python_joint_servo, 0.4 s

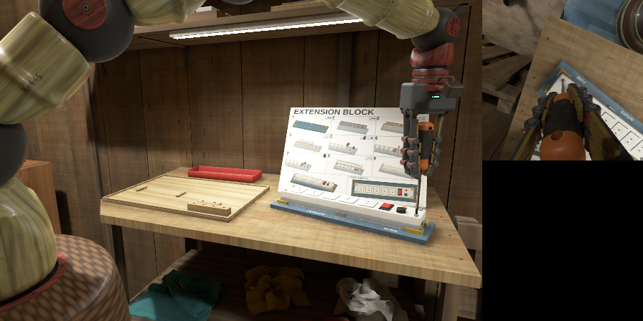R joints 29 45 12 49 0 73 -72, 714 -379 957, 0 0 -100, -67 74 0, 27. Torso joints 140. Base. Camera -48 -530 1130, 74 64 -21, 65 -76 -2
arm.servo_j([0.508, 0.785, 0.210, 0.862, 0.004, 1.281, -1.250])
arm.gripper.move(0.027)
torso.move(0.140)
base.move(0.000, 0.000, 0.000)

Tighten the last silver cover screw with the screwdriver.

arm.servo_j([0.513, 0.783, 0.215, 0.867, 0.002, 1.265, -0.307])
arm.gripper.move(0.000)
